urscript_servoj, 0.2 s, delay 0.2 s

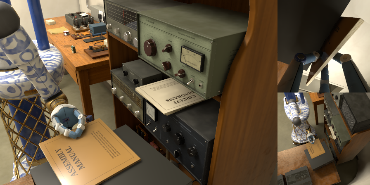R joints 2 72 19 127 4 -108 -16, 572 102 155, 100 2 -1, 1 -2 100, 1, tips 0 -11 145, 6 6 143, -3 6 145. Torso joints 587. Camera 1143 2 608, -76 41 -50, 49 87 -3
servoj([0.0324, 1.2494, 0.3400, 2.2133, 0.0654, -1.8862, -0.2779])
rq_move(253)
set_thumb([0.000, -0.011, 0.145])
set_index([0.006, 0.006, 0.143])
set_middle([-0.003, 0.006, 0.145])
set_torso([0.587])

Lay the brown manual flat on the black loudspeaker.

servoj([0.0285, 1.2658, 0.3343, 2.1958, 0.0627, -1.8824, -0.2768])
rq_move(190)
set_thumb([0.000, 0.019, 0.124])
set_index([-0.023, -0.013, 0.116])
set_middle([0.029, -0.016, 0.110])
